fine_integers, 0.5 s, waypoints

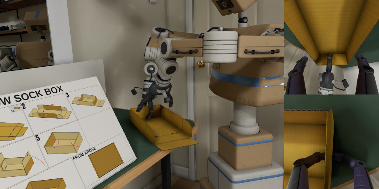R 445 -115 6, 16 11 -98, 15 -98 -9, 4, tips 0 -13 131, 0 8 129. L 426 4 91, 9 -57 -82, 99 16 0, 126, tips 0 74 146, 0 -74 146. Base. Camera 660 1043 379, -17 -96 -21, -98 18 -6
44485,-11496,578,-30209,-2222,-2573,383,0,-1251,13058,0,792,12878,42644,428,9142,16987,19981,-5376,12610,0,7419,14646,0,-7392,14640,0,0,0

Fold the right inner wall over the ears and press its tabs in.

44502,-11319,543,-30151,-2202,-2549,60,0,-1020,12944,0,683,12915,43320,-4570,9445,15356,17960,-7371,9619,0,5742,14847,0,-4925,14923,-4,5,3
